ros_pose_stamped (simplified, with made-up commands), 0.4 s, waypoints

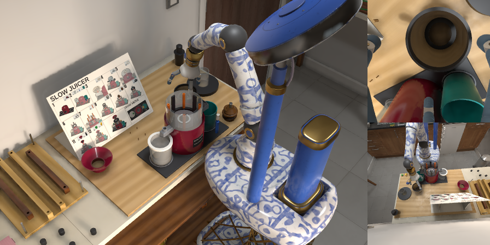R 517 -80 143, 15 10 -98, -89 -43 -18, 140, tips 0 -78 147, 68 39 147, -67 38 147. Base. Camera -516 971 1433, 49 -50 -72, -71 -71 0
pose: {position: {x: 0.5170, y: -0.0803, z: 0.1434}, orientation: {x: -0.844, y: 0.528, z: -0.038, w: 0.084}}
gripper: {position: 0.1397}
thumb: {thumb_x: 0.0000, thumb_y: -0.0778, thumb_z: 0.1466}
index: {index_x: 0.0679, index_y: 0.0391, index_z: 0.1467}
middle: {middle_x: -0.0672, middle_y: 0.0385, middle_z: 0.1469}
base: {forward: 0.0000, left: 0.0000, turn_left: 0.000}

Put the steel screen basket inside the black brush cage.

pose: {position: {x: 0.5068, y: -0.0772, z: 0.1319}, orientation: {x: -0.837, y: 0.547, z: 0.001, w: 0.005}}
gripper: {position: 0.1395}
thumb: {thumb_x: 0.0000, thumb_y: -0.0777, thumb_z: 0.1467}
index: {index_x: 0.0670, index_y: 0.0385, index_z: 0.1464}
middle: {middle_x: -0.0670, middle_y: 0.0385, middle_z: 0.1470}
